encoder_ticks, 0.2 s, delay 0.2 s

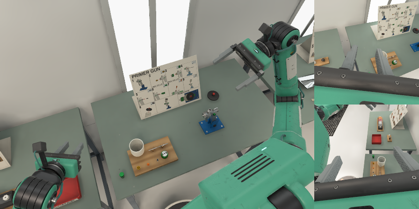R joints 51 56 5 122 -49 88 -19, 387 -260 637, 9 91 -39, 99 -5 10, 110. L joints 42 72 -11 134 -93 69 17, 495 276 515, 65 -50 -57, -61 -79 -1, 38. Torso joints 817. Base. Camera 114 189 1180, 46 -29 -84, -55 -84 -1
2627,2681,2103,3432,1490,3049,1834,110,2524,2872,1919,3578,986,2831,2237,38,817,0,0,2048

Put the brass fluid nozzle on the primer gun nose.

2626,2681,2105,3433,1491,3049,1834,110,2571,2745,1725,3592,834,2967,2405,38,817,0,0,2048
